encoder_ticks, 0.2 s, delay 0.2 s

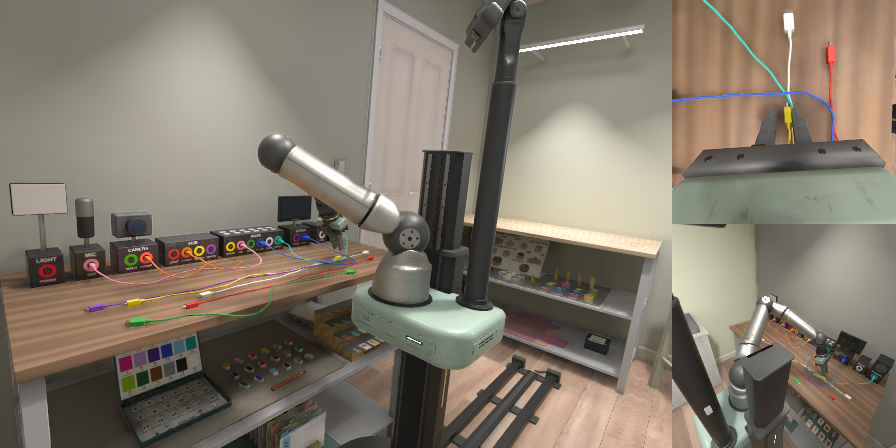R joints 45 61 -81 121 59 44 21, -150 -421 52, -42 -3 -91, -8 100 0, 21. Torso joints 467. Base. Camera 783 491 364, -70 -70 -17, -71 70 6
2562,2742,1131,3429,2722,2551,2281,21,467,0,0,2048

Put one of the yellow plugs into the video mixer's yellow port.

2559,2745,1138,3436,2728,2545,2284,21,467,0,0,2048
